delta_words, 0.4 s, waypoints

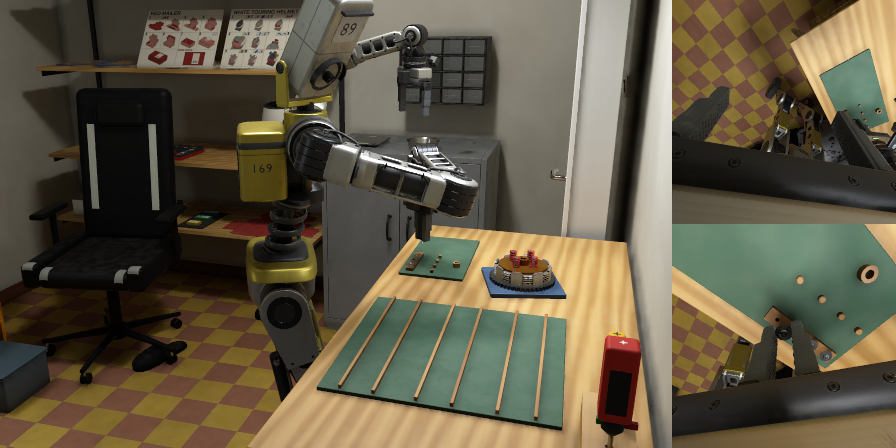R 217 570 1696, 0 100 1, 54 1 -84, 17. L 221 289 2011, 0 100 0, 46 0 -89, 110. Base. Camera 640, 0 30 95, 100 1 0

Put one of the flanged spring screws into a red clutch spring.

R right 66 up 42 near 54 cw 6 close 9 L right 0 B500500500
